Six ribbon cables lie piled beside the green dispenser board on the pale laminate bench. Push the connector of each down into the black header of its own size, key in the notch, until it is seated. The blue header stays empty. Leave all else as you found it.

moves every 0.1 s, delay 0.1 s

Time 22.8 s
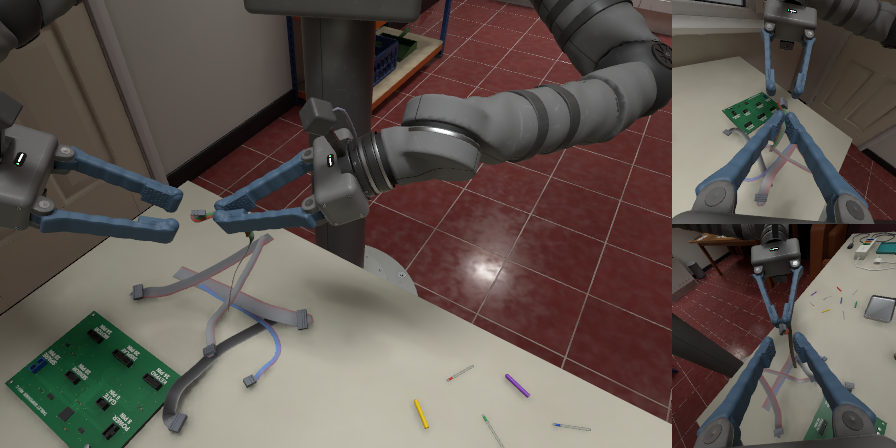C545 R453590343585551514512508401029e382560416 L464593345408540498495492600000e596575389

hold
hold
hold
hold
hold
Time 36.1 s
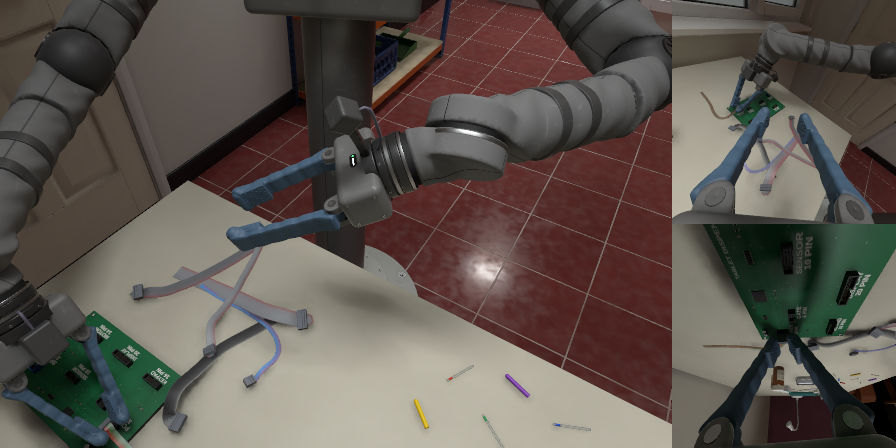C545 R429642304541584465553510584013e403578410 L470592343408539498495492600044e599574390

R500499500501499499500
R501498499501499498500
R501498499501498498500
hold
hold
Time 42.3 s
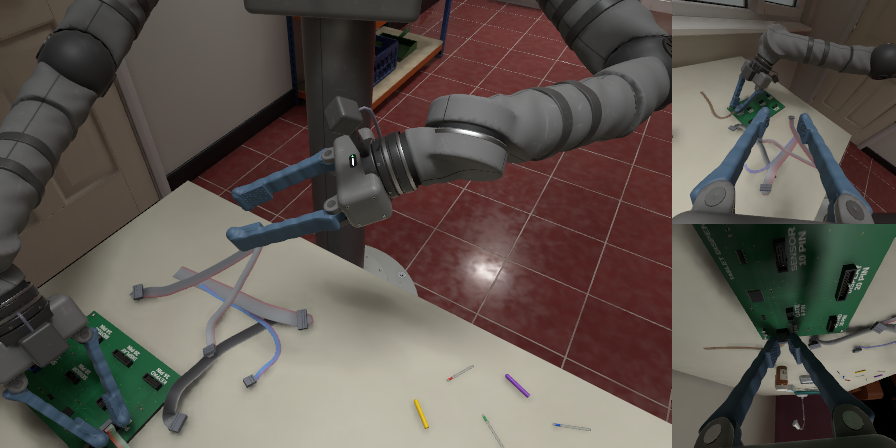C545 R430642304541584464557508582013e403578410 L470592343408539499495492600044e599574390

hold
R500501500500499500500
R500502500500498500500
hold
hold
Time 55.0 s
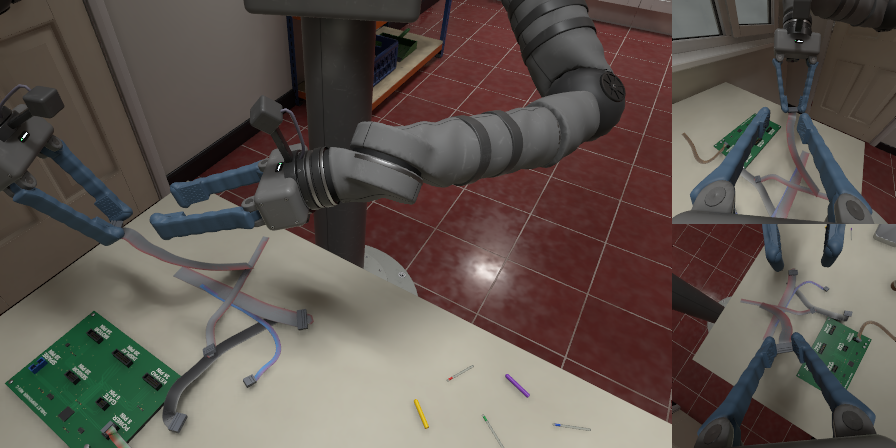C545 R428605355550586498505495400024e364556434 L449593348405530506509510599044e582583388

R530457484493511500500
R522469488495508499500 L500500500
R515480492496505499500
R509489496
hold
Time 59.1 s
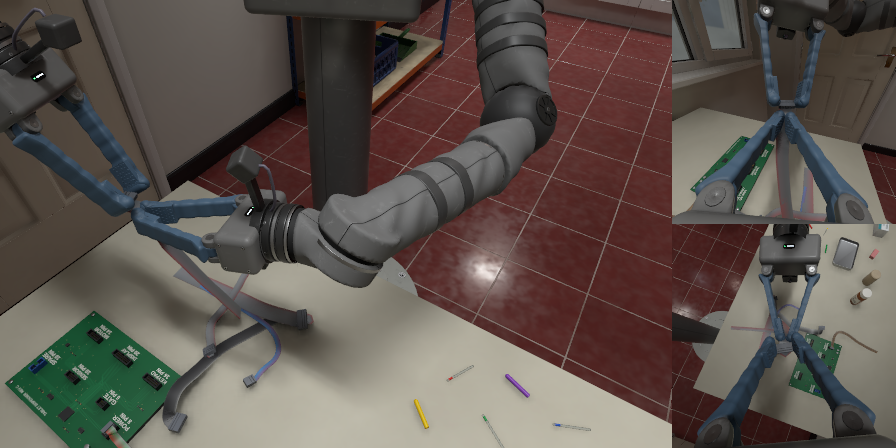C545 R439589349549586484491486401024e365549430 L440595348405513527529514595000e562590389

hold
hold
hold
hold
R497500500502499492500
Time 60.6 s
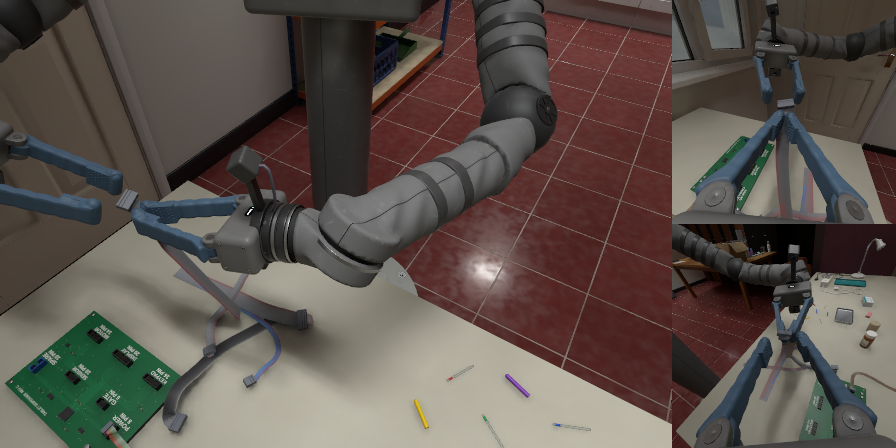C545 R432589350594533490492492401039e366571440 L440595348405513527529514595000e562590389

R500500500499500498500
hold
hold
hold
R504500500512506503497e498500503
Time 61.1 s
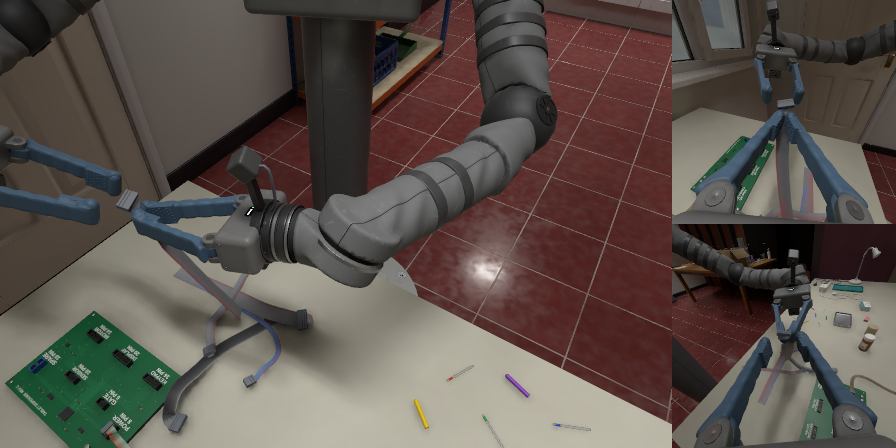C545 R431589350595530489491491401039e368575441 L440595348405513527529514595000e562590389

R508500500522511505500e495496505
R511501500524513506500
R512502499518510504500
R511503499
R509503499
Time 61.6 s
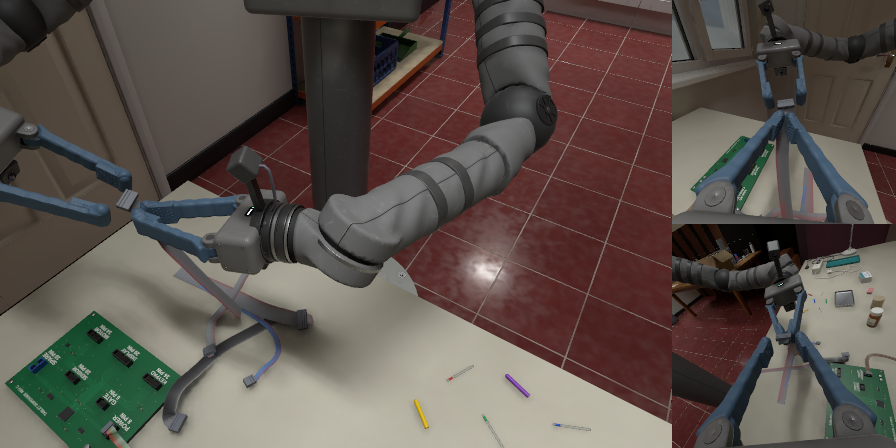C545 R435590350591539486479514403036e366573442 L440595348405513527529514595000e562590389

R506502499501501500500
R504502499500501500464
hold
R501501500500500500500
hold
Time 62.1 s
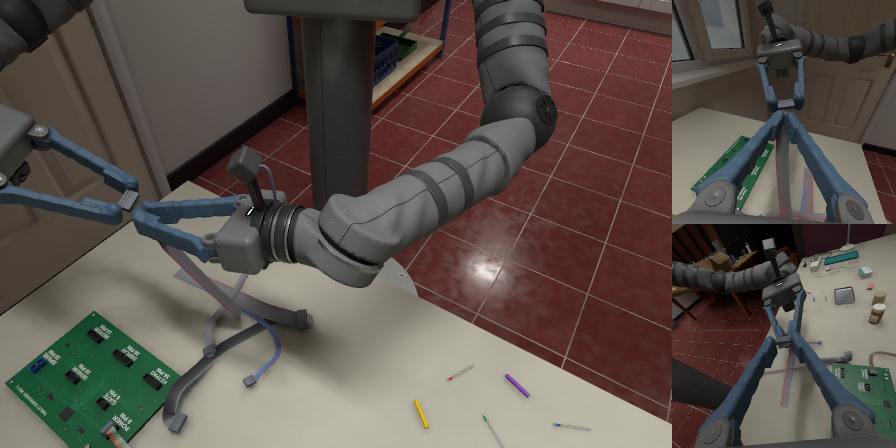C545 R437591350591539485477516404023e366573442 L440595348405513527529514595000e562590389

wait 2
R501498499 L499501500
R502496499 L499502501
R503495498
R504495498 L498502501
R505496498 L498502501
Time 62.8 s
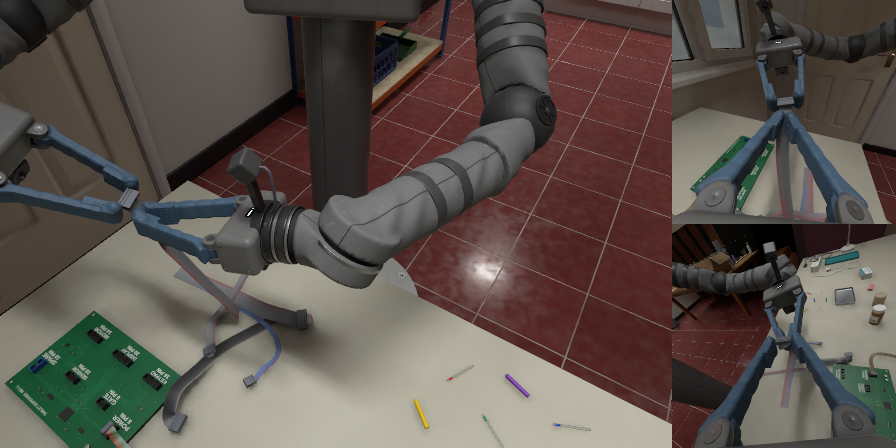C545 R438590349591539485477516404023e366573441 L440595348405513527529514595000e561590389

R505496498 L497502501500500500512
R504498498
hold
R502500499
hold
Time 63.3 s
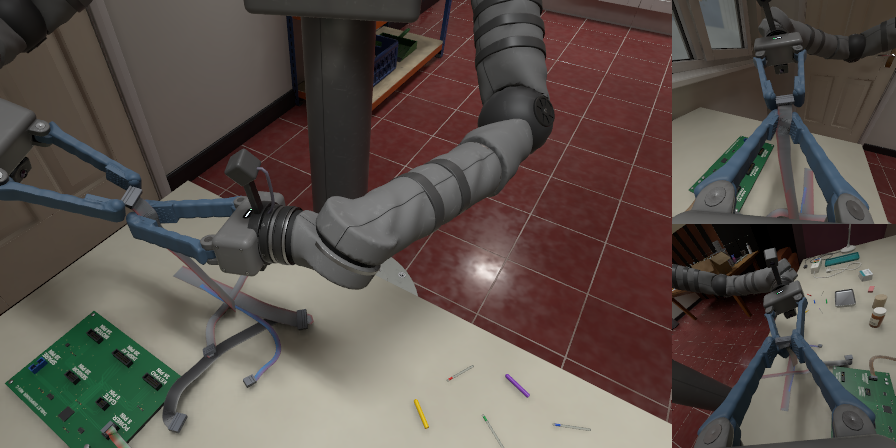C545 R439589348591539485477516404023e367573440 L439596348405512527529514595012e561590389

hold
R499499500 L503500500500500499532
R492492502499499501500 L515499496
R488485505497497502500 L529497491
R485482506490494505500 L541497490
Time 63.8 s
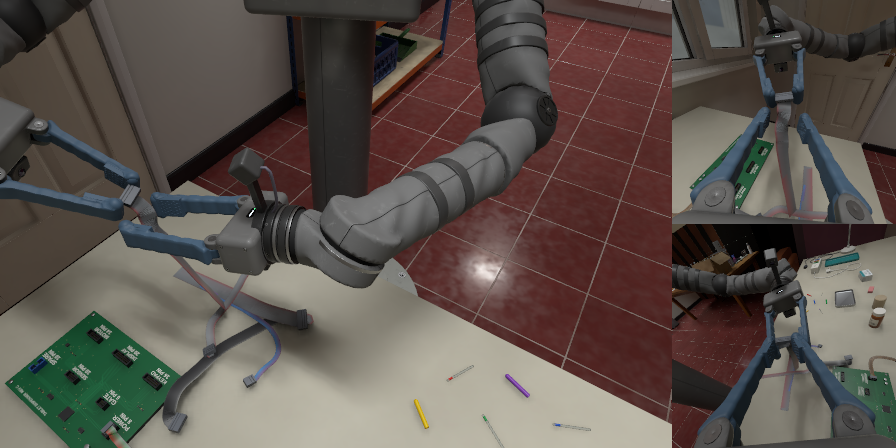C545 R438587349591539485478515404023e367572440 L441596348405513527529514595044e562590389

R488487508483490508500 L543497490
R496496510474484511500 L532499493
R502504511468478515500
R508511511462473517500
R511514510459469519500
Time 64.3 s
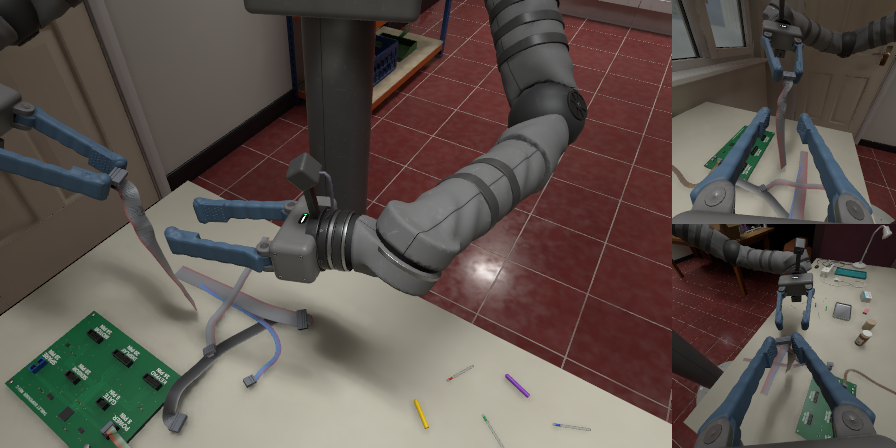C545 R435584352587548489497482402023e365570441 L454595345405513527529513595044e572589390

R511516508458466519500
R510517504458464518500e517511484
R508517499460462517500e520511480
R507518494461460517500e523510477
R505519489462459517500e525507474
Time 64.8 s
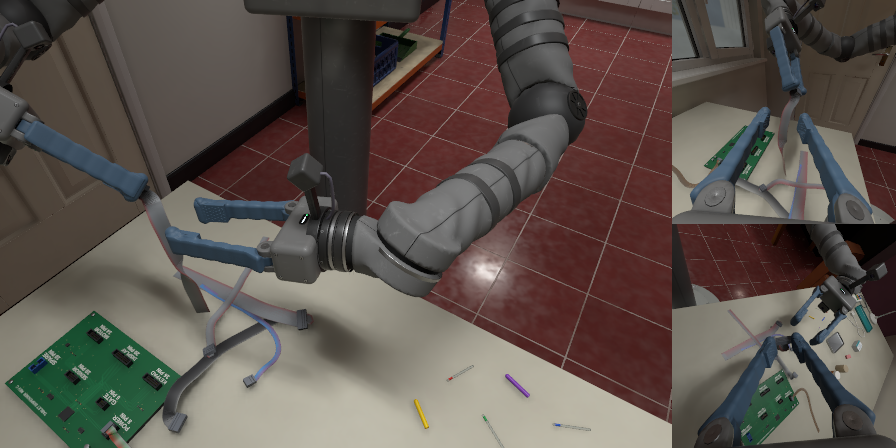C545 R439591354576565496550438440023e370574436 L454595345405513527529513595044e572589390

R504519486463458516500e526506473
R503520484465456516500e528505473
R502521483466455515500e529505474
R502521483468454515500e530505475
R502522483469453514500e531506477
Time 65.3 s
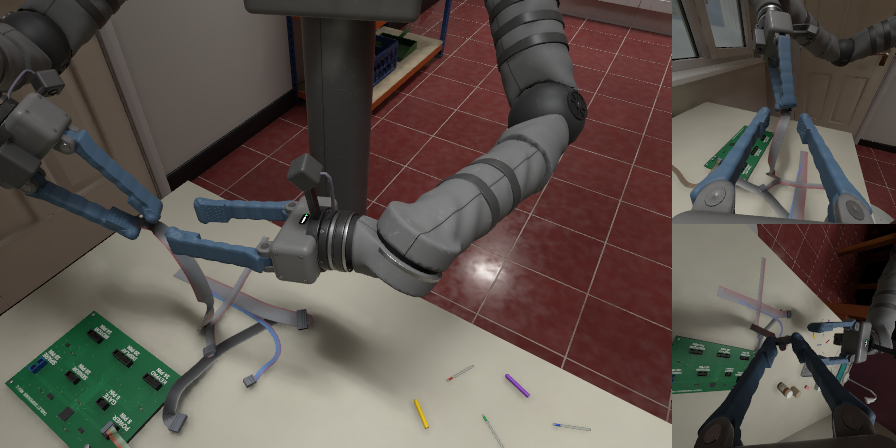C545 R441599348560580501578440517023e381576425 L454595345405513527529513595044e572589390

R502522484471451514500e532506479
R501523485473450514500e532507481
R501523486475449514500e533508483
R500523486477448514500e529505485
R500523487479447513500e526503487
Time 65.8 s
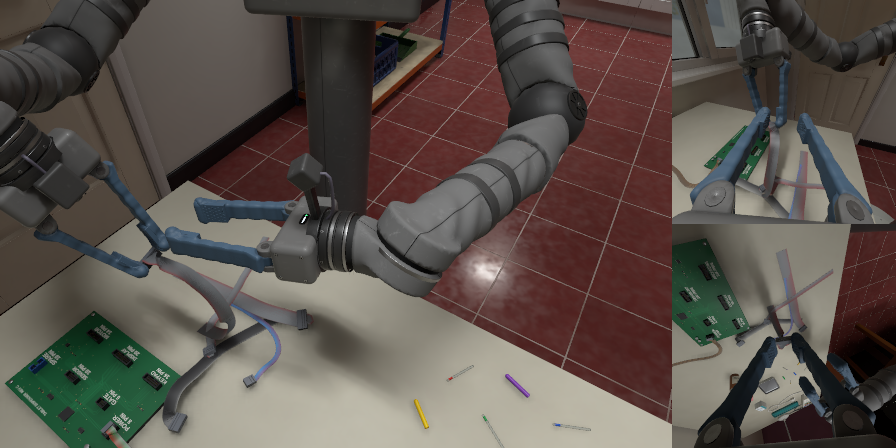C545 R441609342542591504549474583023e394579416 L454595345405513527529513595044e572589390

R499523487480447513500e521500489
R499524487482446513500e520501490
R498524486484445513500e523504491
R497525486487444513500e528507492
R496525486489445513500
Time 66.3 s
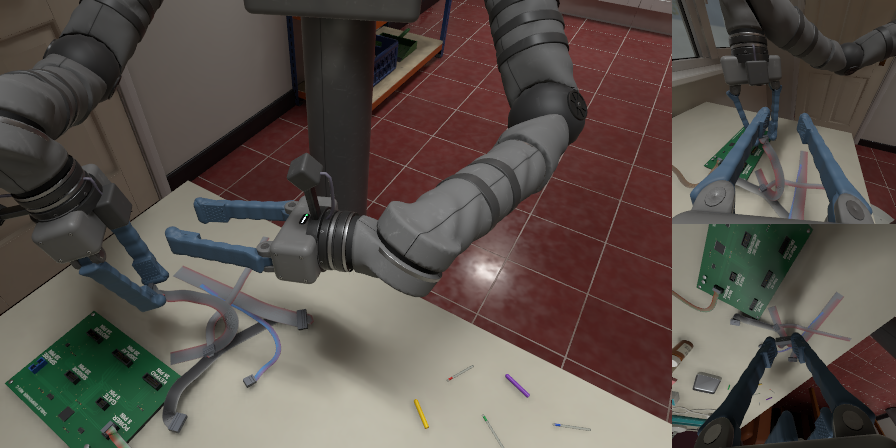C545 R441619336521598504476501597023e404580411 L454595345405513527529513595044e572589390

R495526485491449512500
R494527482493455511500
R493531478495466508500
R492533475497478505500
R493534474498489503500
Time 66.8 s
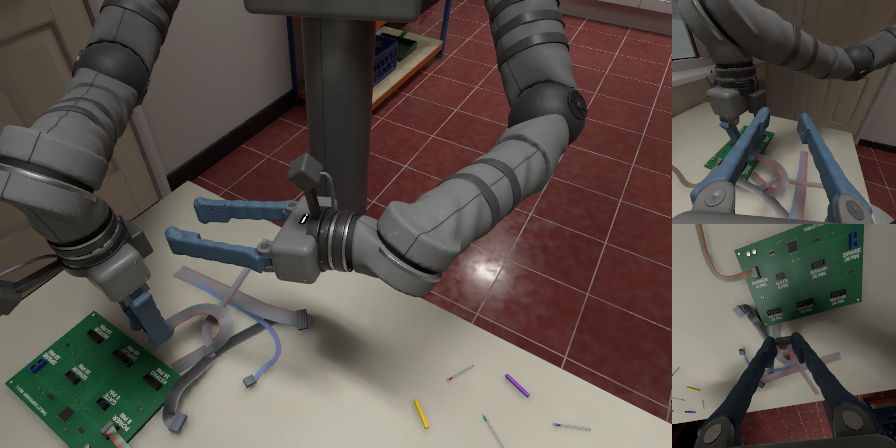C545 R438630329504600503422501562023e416581407 L454595345405513527529513595044e572589390

R493532476498495502500
R495526483
R497519491
R499513496
R500509499
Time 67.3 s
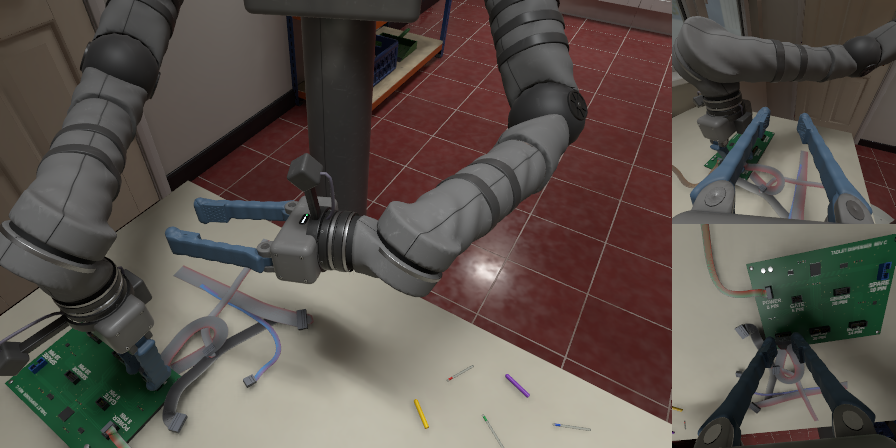C545 R436641322502600502417500556023e422577403 L454595345405513527529513595044e572589390

hold
hold
hold
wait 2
R500501501499496501500
R500501502498493502500
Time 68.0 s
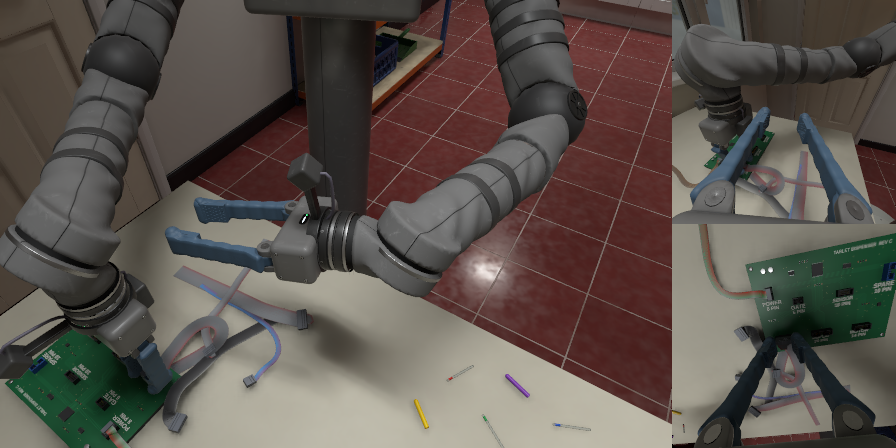C545 R436643322502600501417500556023e422577403 L454595345405513527529513595044e572589390

R500501502498496502500
R500501502498502502500
R500501502499508501500
R501501502499509500500
R500501502500504500500
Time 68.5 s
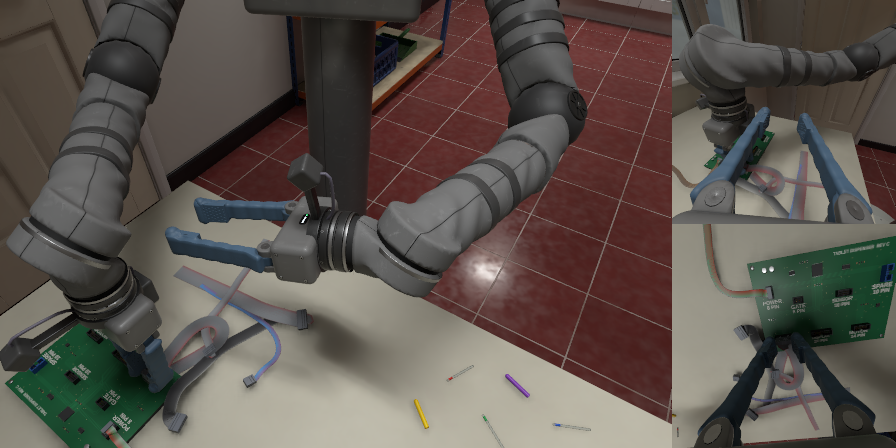C545 R436643322499600498417500556023e421580405 L454595345405513527529513595044e572589390

R500501502500499500500
R500502502501494501500
R500502502501494501500
R500503501502498499500
R500504501503504498500
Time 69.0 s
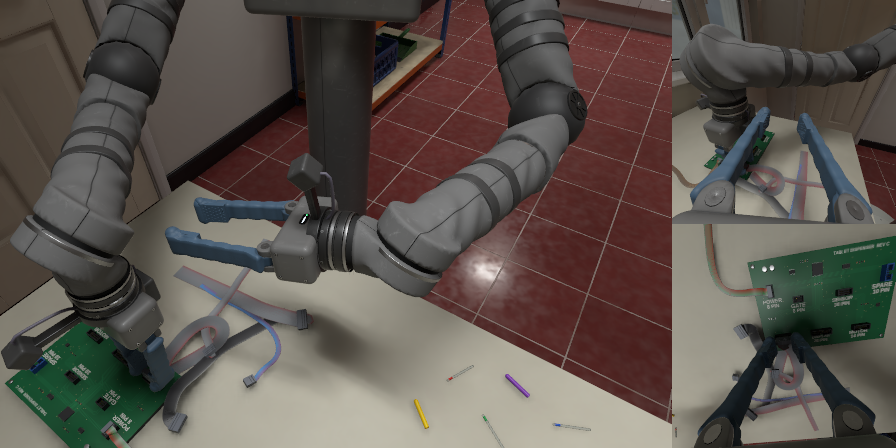C545 R437643322498600498416500554023e421580405 L454595345405513527529513595044e572589390

R499504501504505497500
R499505501504502498500
R499506501503499498500
R499507502503498498500
L500500500
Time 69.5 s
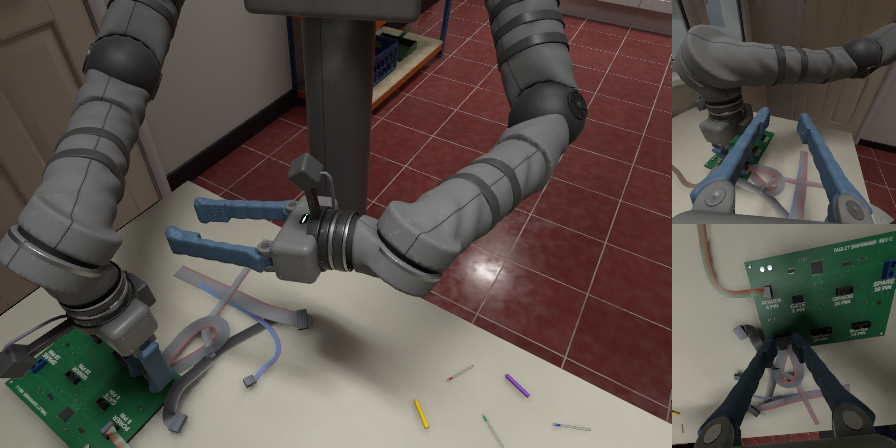C545 R437643322502600502417500556023e423577403 L454595345405513527529513595044e572589390

hold
R499506502
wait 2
R499508502
R499511503
R499512503
R499513503
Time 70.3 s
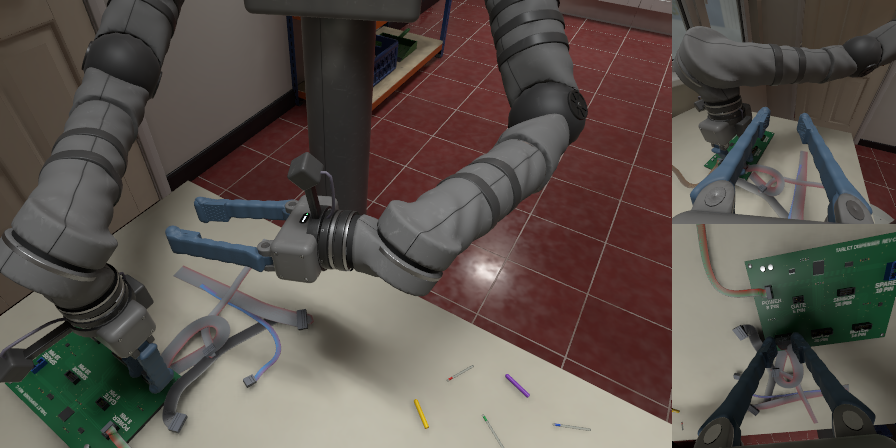C545 R436643322503600503417501555023e423576403 L454595345405513527529513595044e572589390

R499514504
R499515504
R499515505
hold
hold
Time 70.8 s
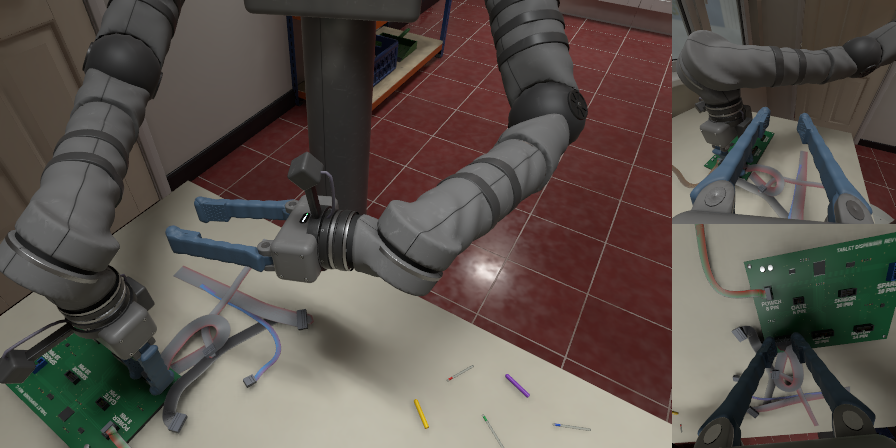C545 R436644322503600503417501555023e423577403 L454595345405513527529513595044e572589390

hold
R500507503501500500500
R500502501500501499510
R500501501500501499507
hold
hold
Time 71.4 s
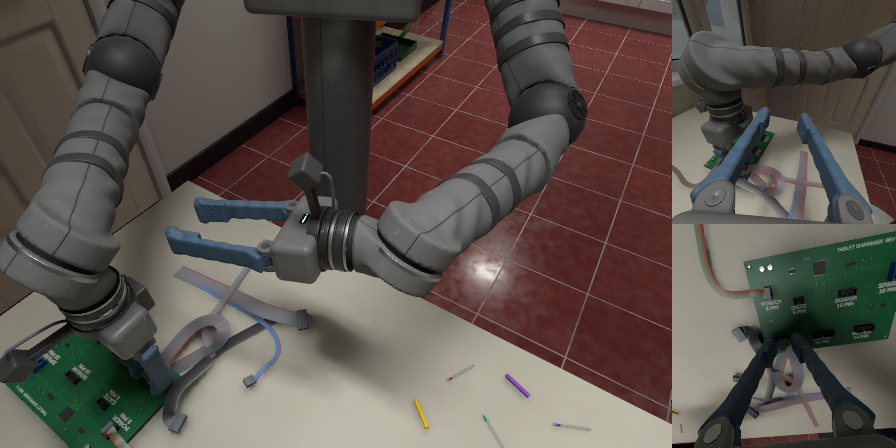C545 R436644322503600502417501556025e423577403 L454595345405513527529513595044e572589390

hold
R500495499
R500490499
R501487500
R501488501500500501500
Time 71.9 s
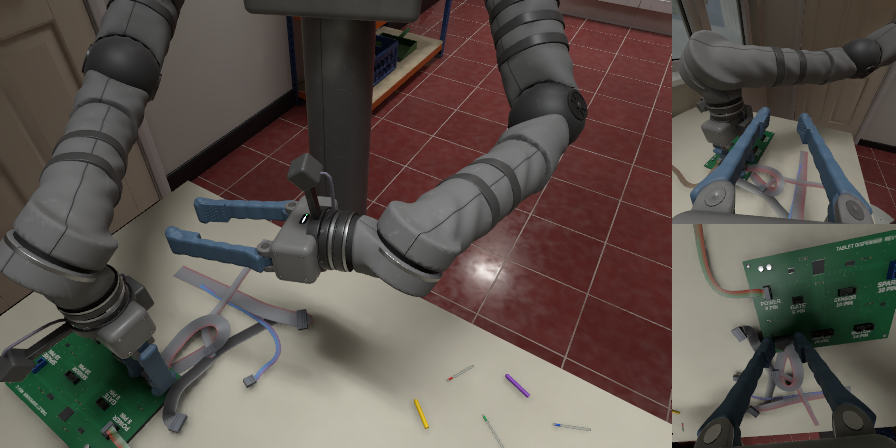C545 R436644322503600502417502556030e422577403 L454595345405513527529513595044e572589390

R501492501
hold
hold
R500500500501500500477
hold
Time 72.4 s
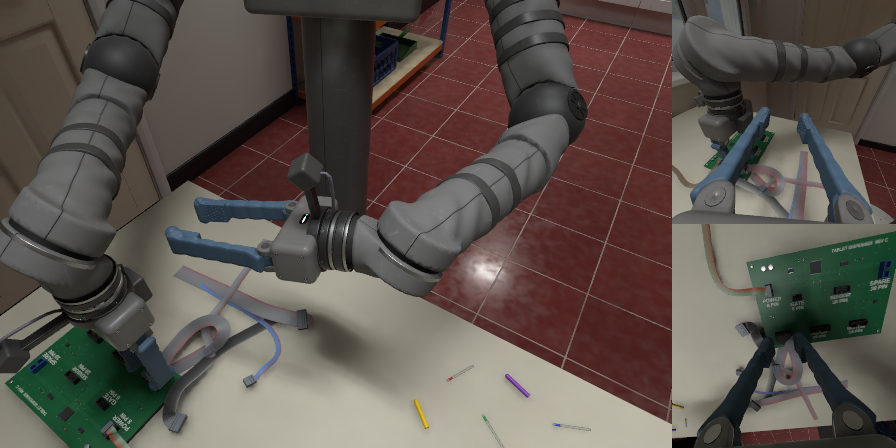C545 R437640322503600502417501556030e422577403 L454595345405513527529513595044e572589390

hold
hold
hold
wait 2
R500503501
R500507501
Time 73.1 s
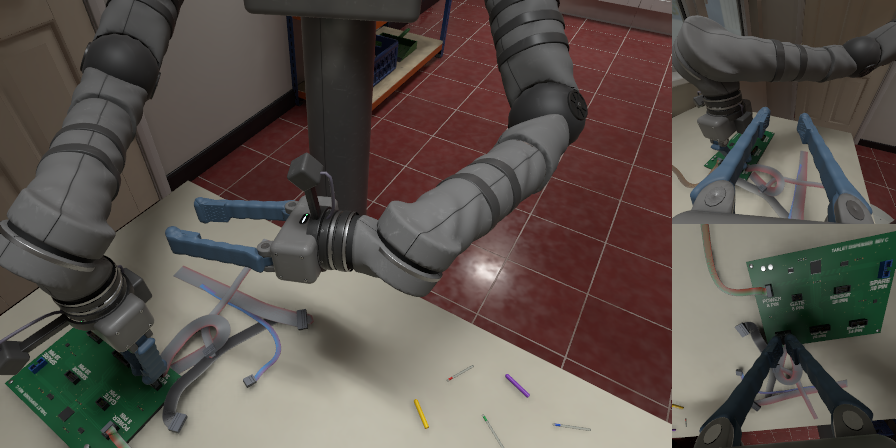C545 R437640322503600503417500556004e422577403 L454595345405513527529513595044e572589390

R500510502
R499510502
R499512502
R499515503
R499517503
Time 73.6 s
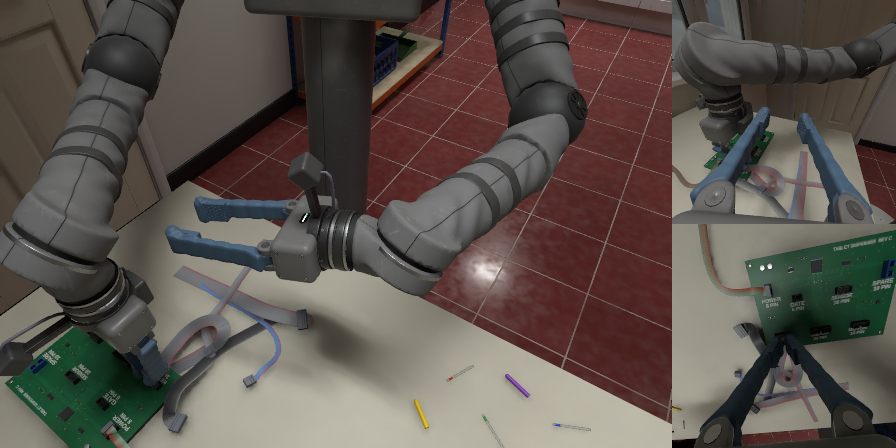C545 R437642323503600502417501556004e422577403 L454595345405513527529513595044e572589390

R499517504
R499517504
R499517504
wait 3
R499500503 L525501492501501501500
R501482502502501500536 L550501486502502502500e520503507
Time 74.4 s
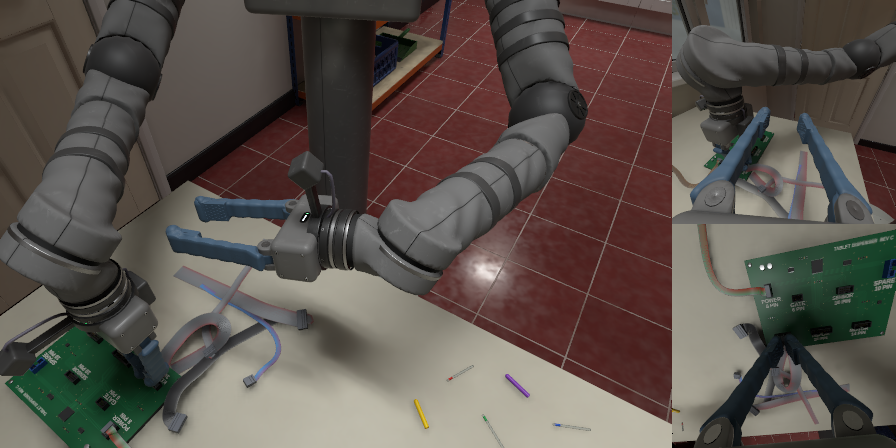C545 R437643323502600502417501556003e422578404 L454595345405513527529514595044e572589390

R508464505503506502500 L571501482503503503500e521507511
R519449507504512506500 L576499484504505504500e512511512
R533451515506520511500 L577500484503505504500e507508509
R546458521507527517500 L578501484503505503500e504504505
R558472527504530521500e537486489 L579501485501504502500e506499501
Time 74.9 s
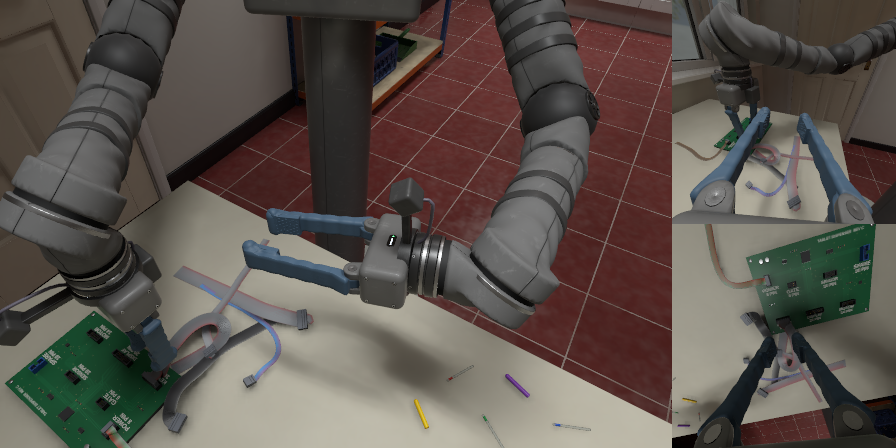C545 R441630325498600506424494565039e425576402 L480595338405508531532511594044e578592393

R565485530500532523500e531480489 L579502485e510494498
R567496533495531524500e523474488 L578502485498500499500e517489497
R567505535491530524500e527469487 L578501484497498498500e522486497
R562518533486529522500e532474491 L579500484496496496500e525486499
R554530529483526520500e540488498 L575500484497494495500e523487500
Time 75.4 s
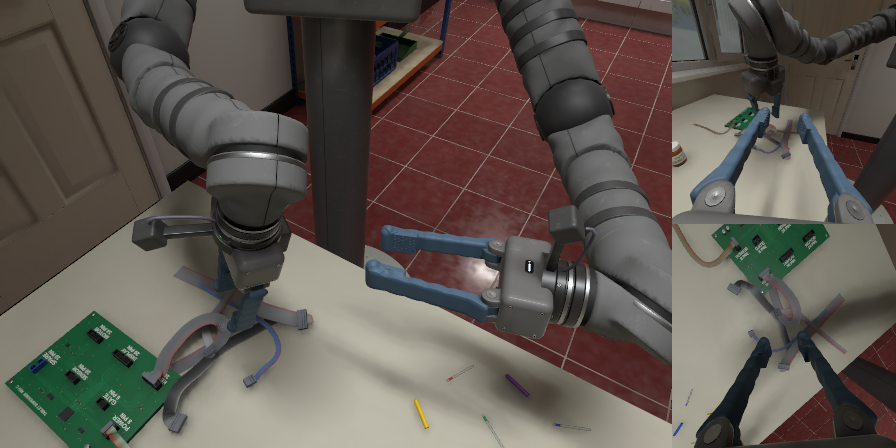C545 R468623337471595510463479591042e437568398 L512595332406508532533512594044e584590394

R538539521485519514500 L553500489498495496500e516491500
R523540513490511508500 L528500494
R510530506
R504519502498502500500
hold
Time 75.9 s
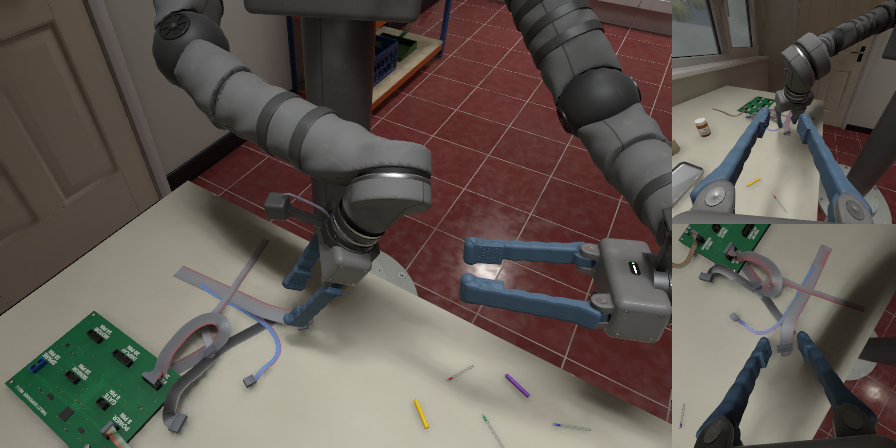C545 R483637345454589503491492599042e451568399 L532595328404513527528513595044e590586394

hold
hold
L500500500
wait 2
R500509500499499500497
R500518500
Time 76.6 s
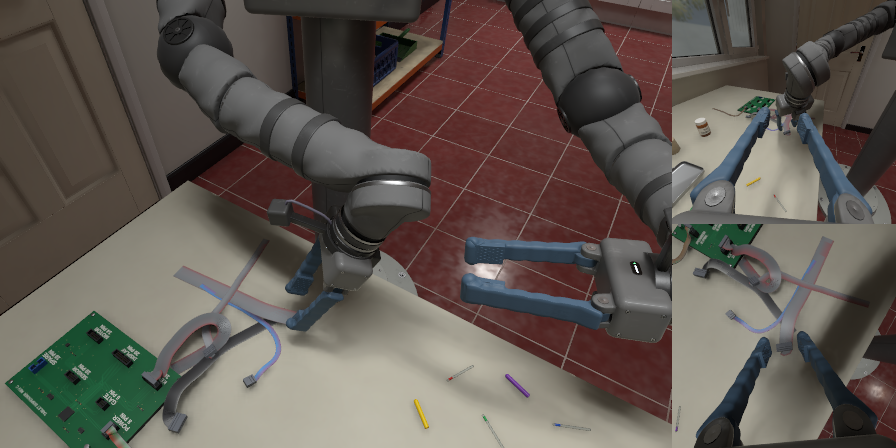C545 R483639345454589503491493599042e451569399 L532595328404513527528513595044e590586393

R500522500
R500519500
R500513500
hold
hold
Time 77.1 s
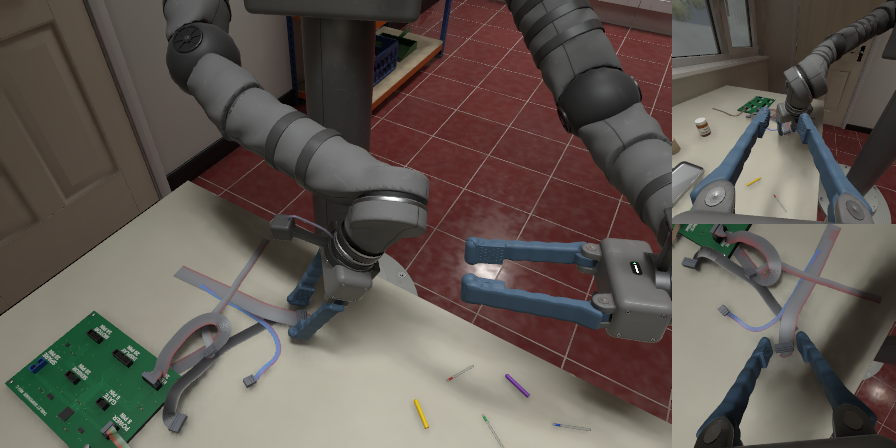C545 R483646345454589502490493599039e453572401 L532595327404513527528513595044e590586393

hold
R500501500499500500488
hold
R500501500500500500500
hold
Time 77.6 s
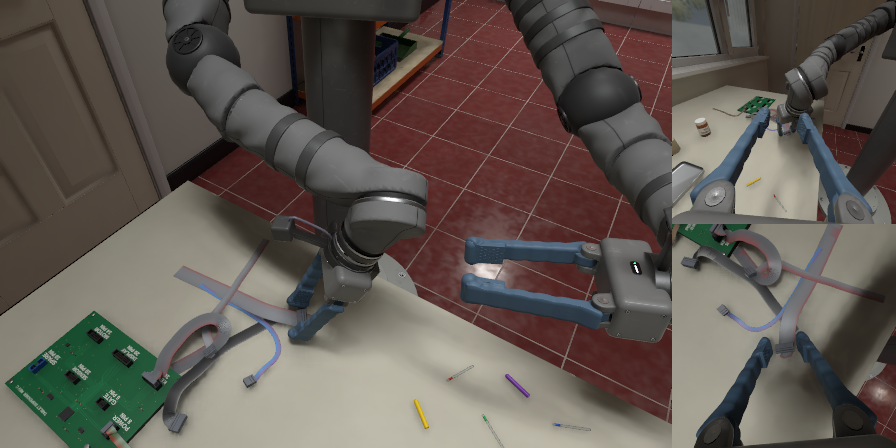C545 R483646345454589501490494599039e453573401 L532595328404513527528513595044e590586393

hold
hold
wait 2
R501488500499503499500
R502476499497508498500
R504464497493520495500
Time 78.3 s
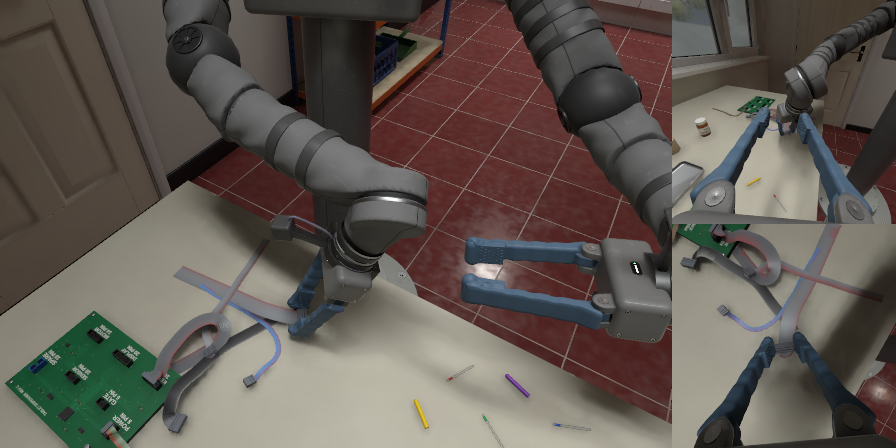C545 R483645345455589501492494599029e453573401 L532595327404513527528513595044e590586393

R506459497490531492500
R507457496487543489500
R507455496486551487500
R507455496487556486500
R506455496489558486500
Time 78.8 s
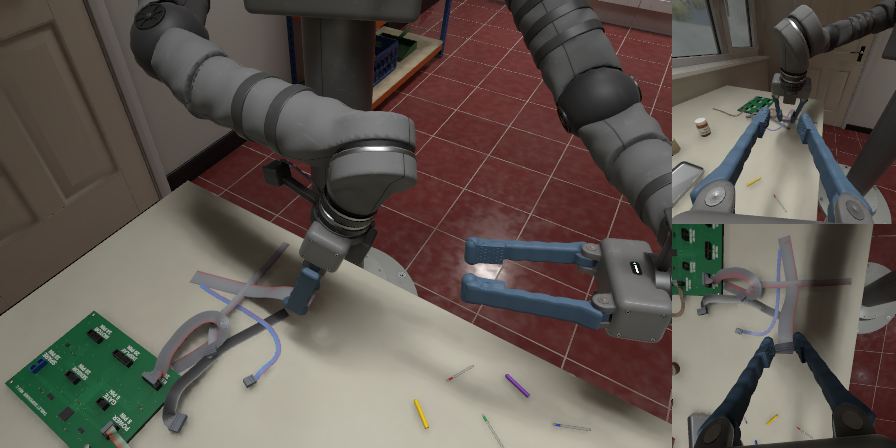C545 R486628344469595505543509590029e445564396 L532595327404513527528513595044e590586393

R503457497491559486500 L498500501
R498459498493559487500 L496500501500501499500
R490464499496560487500 L489500503502503498500
R482468500498560486500 L481499505504505496500
R474472500500560486500 L469499509506506494500
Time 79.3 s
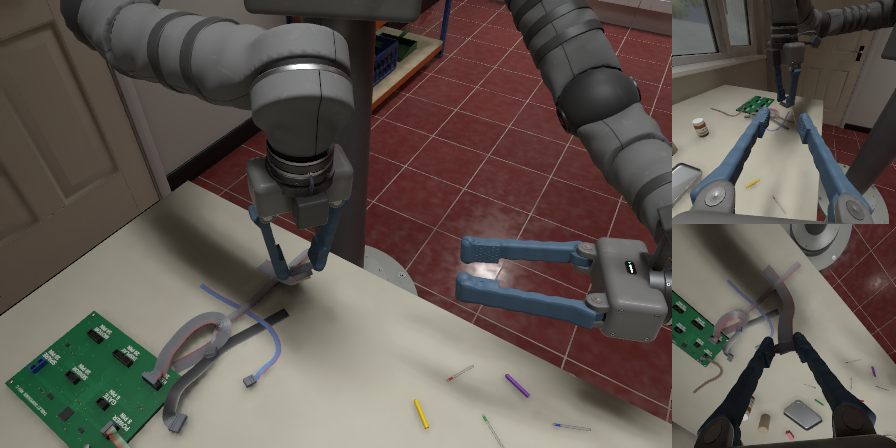C545 R485611343494599508596503526029e429552393 L530595328405514529530512595044e590586393

R467476502503559486500 L460498511508506492500
R462480503506559485500e434495520 L448498515509505490500e480507497
R457483504508558485500e433499526 L440498516509503489500e477511499
R455484504510558485500e434501530 L432498518507500487500e476517504
R455485505512557484500 L427497519504496487500e476520508
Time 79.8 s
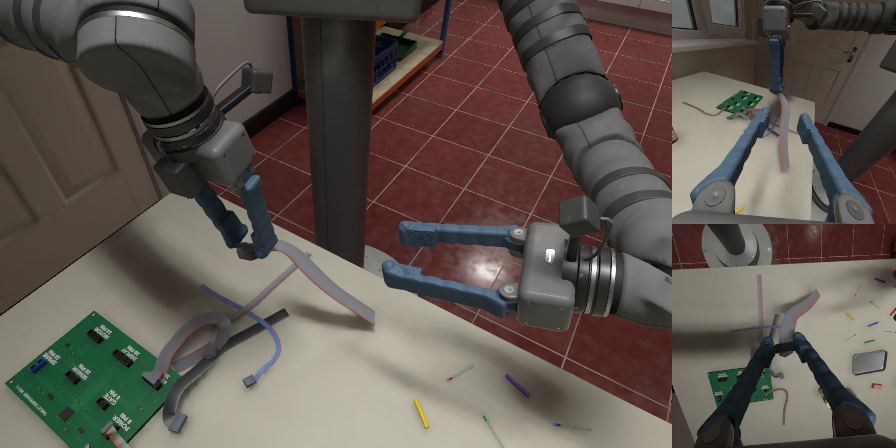C545 R471602344522597506582485444029e403548399 L511594333410522537537497593044e583587391

R457486506514555484500 L425497520500492487500e475524512
R458487506516552483500 L425497519495488489500e474526515
R463487506516546484500 L429497517491487492500e472527518
R468489505515540486500 L434498515488487495500e470526519
R475491504513531488500 L442499512487489497500e469524518
